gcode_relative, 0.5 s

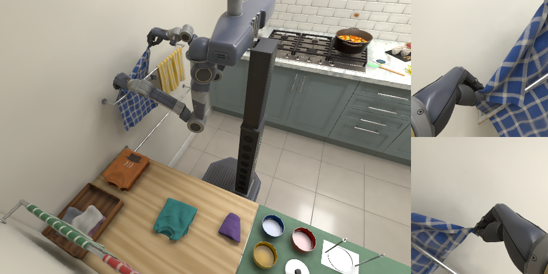R 550 -25 1372, 69 15 -71, 69 15 70, 0, tips 11 48 122, 20 44 124, 3 54 128, -13 47 122, -28 49 109. L 576 246 1260, 68 -11 -73, -72 12 -69, 0, tips 14 -39 125, 22 -52 126, 3 -50 126, -13 -46 122, -28 -49 110. Base. Camera -296 891 1899, 33 -57 -75, -89 -44 -6

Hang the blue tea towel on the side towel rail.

T1 G91 G1 X-37.8 Y0.2 Z-15.8 A0.5 B-2.9 C0.0 S0.0
T2 G91 G1 X-13.9 Y0.7 Z-9.6 A-0.8 B-4.1 C0.0 S0.0
